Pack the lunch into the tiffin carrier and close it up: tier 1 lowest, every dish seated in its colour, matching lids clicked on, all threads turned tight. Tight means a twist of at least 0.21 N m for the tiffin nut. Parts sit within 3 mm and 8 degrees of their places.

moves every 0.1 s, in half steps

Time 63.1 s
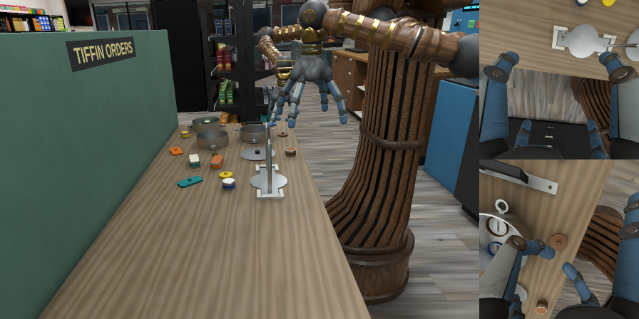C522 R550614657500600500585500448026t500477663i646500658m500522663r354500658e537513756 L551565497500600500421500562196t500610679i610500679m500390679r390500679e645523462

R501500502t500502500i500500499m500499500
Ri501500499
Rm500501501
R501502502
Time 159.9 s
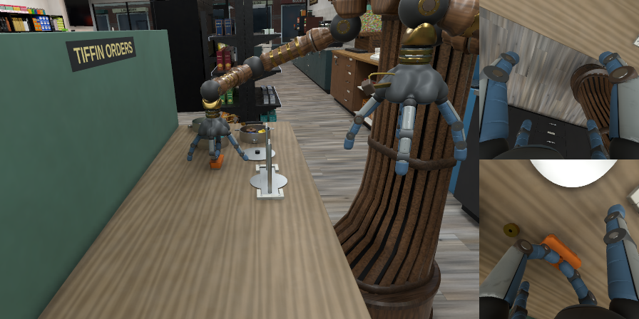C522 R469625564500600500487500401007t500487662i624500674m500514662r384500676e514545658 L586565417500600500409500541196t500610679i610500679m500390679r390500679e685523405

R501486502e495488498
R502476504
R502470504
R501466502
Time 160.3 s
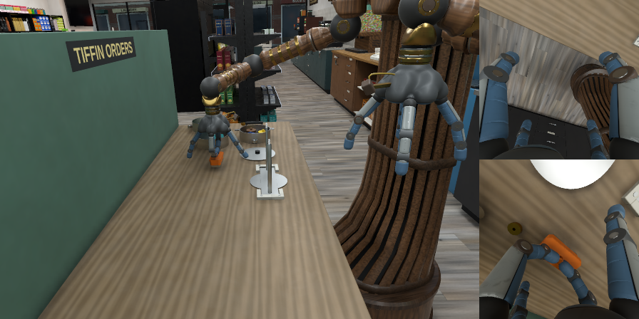C522 R469621564500600500487500401007t500487662i624500674m500514662r384500677e514543659 L586565417500600500409500541196t500610679i610500679m500390679r390500679e685523405

R501464502
R501466502
R501470502
R502478504
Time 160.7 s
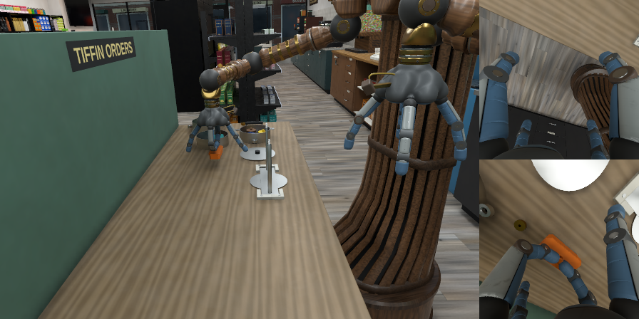C522 R469614564500600500487500401007t500487662i624500674m500514662r384500677e513540659 L586565417500600500409500541196t500610679i610500679m500390679r390500679e685523405

hold
hold
hold
hold
Ri503500498r497500498
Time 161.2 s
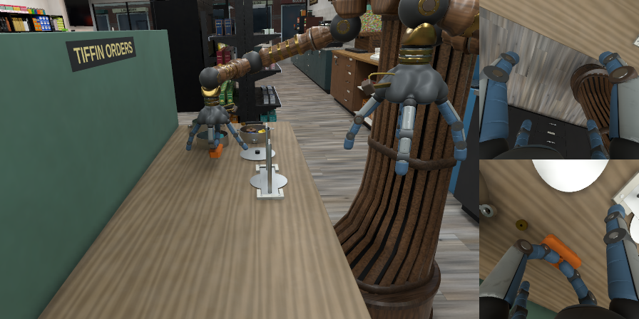C522 R469613564500600500487500401007t500487662i624500674m500514662r384500677e513539659 L586565417500600500409500541196t500610679i610500679m500390679r390500679e685523405

Rr496500497
Rr494500497
Rr493500496
Rt500507495r493500496
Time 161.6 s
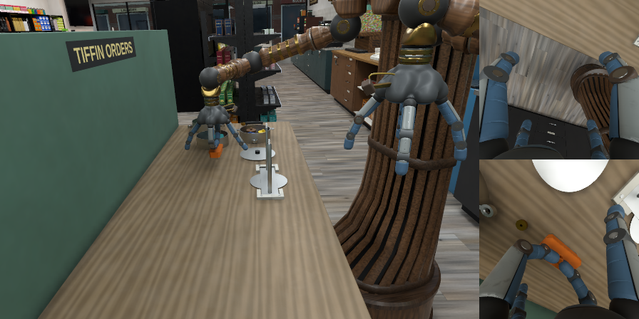C522 R469613564500600500487500401007t500487662i624500674m500514662r377500673e513540659 L586565417500600500409500541196t500610679i610500679m500390679r390500679e685523405

Rr494500497
Rr494500496
Rr495500497
hold
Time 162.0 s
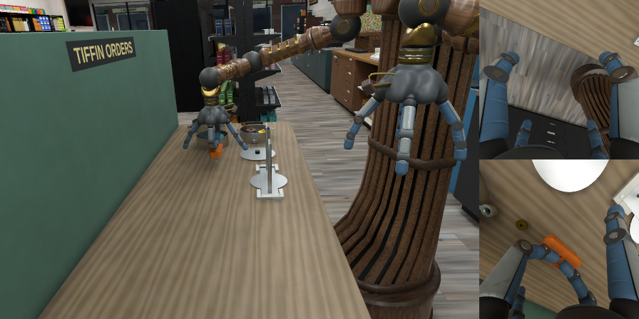C522 R469613564500600500487500401007t500488662i624500674m500514662r371500669e513540659 L586565417500600500409500541196t500610679i610500679m500390679r390500679e685523405

hold
R496494522500498500500
R489488547500496500500e507486530
R482482573500494500500e512480548
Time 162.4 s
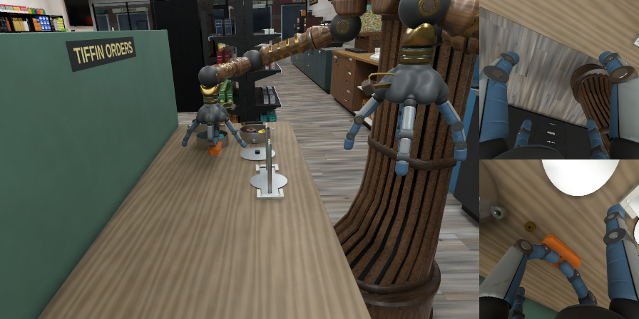C522 R467612571500600500489500401007t500488662i624500674m500514662r370500668e513538663 L585565417500600500409500541196t500610679i610500679m500390679r390500679e685523405

R478480591500492500500e520482558
R473476605500490500500e526482565
R472474613500490500500e530480568
R474478612499490498500e529480562
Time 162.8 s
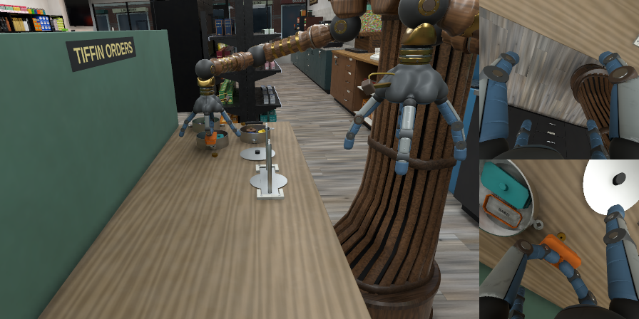C522 R461607594500600500497500400007t500488662i624500674m500514662r370500668e519534678 L586565417500600500409500541196t500610679i610500679m500390679r390500679e685523405

R474482607501490497500e529484555
R470488609502490499500e529484550
R471496611500492500500e530486547
R474500607501492502500e529490541
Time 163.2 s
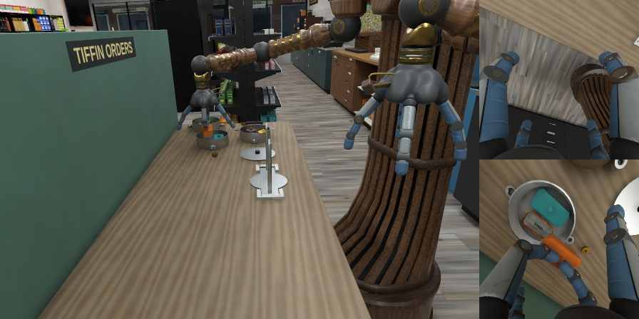C522 R454606618501600499504499400007t500488662i624500674m500514662r370500668e527531691 L586565417500600500409500541196t500610679i610500679m500390679r390500679e685523405

R476502595503492501500e524492532
R481502574502494499500e516494521
R487500552500496500500e509496513
R494498526
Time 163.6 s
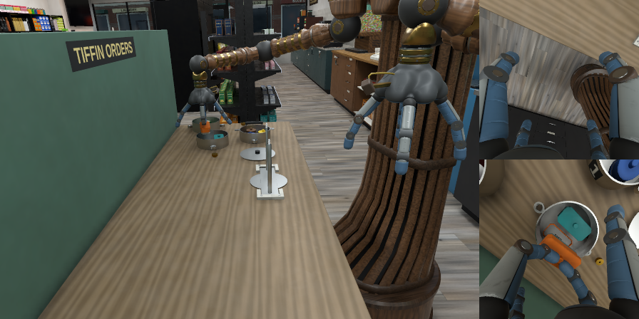C522 R450607632501600500508499400007t500488662i624500674m500514662r370500668e531529697 L585565417500600500409500541196t500610679i610500679m500390679r390500679e685523405

R500498509
hold
hold
hold
Rr497500497
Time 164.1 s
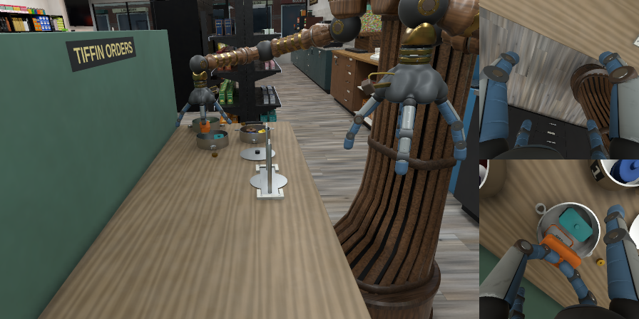C522 R450607632501600500508500400007t500488662i624500674m500514662r370500668e532529697 L586565417500600500409500541196t500610679i610500679m500390679r390500679e685523405

Rr496500497
Rr496500497
Rr495500496
Rr495500496
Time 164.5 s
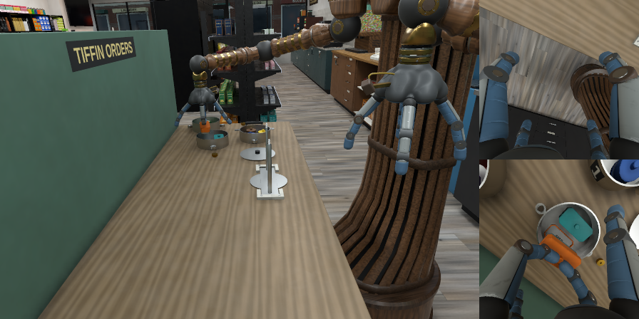C522 R450607632501600500508500400007t500488662i624500674m500514662r364500664e532529697 L586565417500600500409500541196t500610679i610500679m500390679r390500679e685523405

Rr495500496
Ri503500498r496500497
hold
hold
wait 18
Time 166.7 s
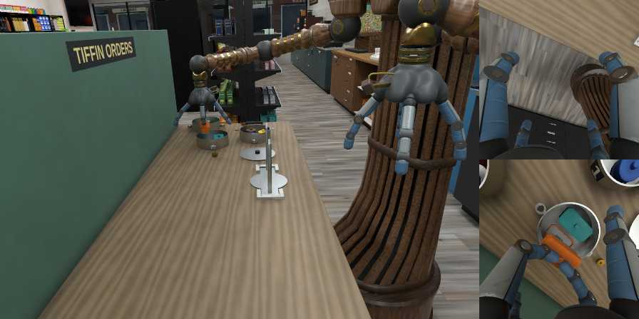C522 R450607632501600500508500400007t500488662i623500675m500514662r360500661e532529697 L586565417500600500409500541196t500610679i610500679m500390679r390500679e685523405

R503518501
R503538501
R501552502
R501556502
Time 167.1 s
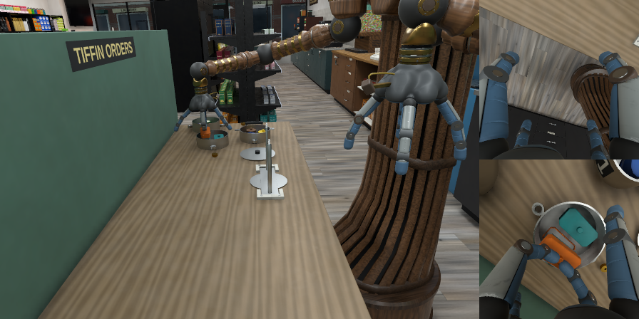C522 R450616632501600500508500400007t500488662i623500675m500514662r360500661e532534696 L586565417500600500409500541196t500610679i610500679m500390679r390500679e685523405

R503550501e502524490
R504538503e498512492
R503526501
R501518502i503499498
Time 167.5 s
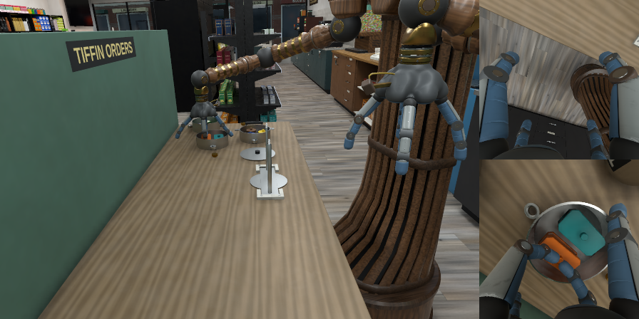C522 R451623632502600500508500400007t500488662i626500673m499514662r360500661e532537694 L586565417500600500409500541196t500610679i610500679m500390679r390500679e685523405

R499510503i503499498
Ri503498498
Ri503498498
Ri503498498
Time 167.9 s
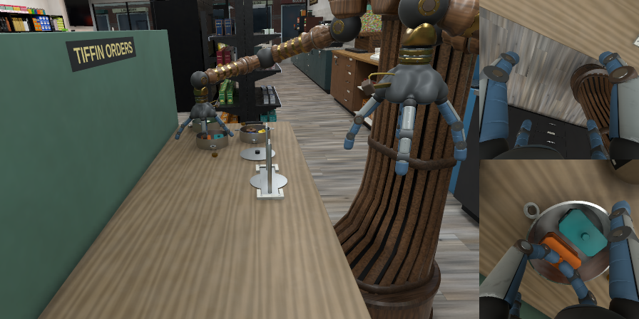C522 R450624633502600500508500400007t500487662i630499670m499514662r360500661e532538694 L586565417500600500409500541196t500610679i610500679m500390679r390500679e685523405

Rt500505496i502499499m500492495
R503502501t500502499i500501500m500497499
Rt500499500i499501501m500501500
Rt500499500
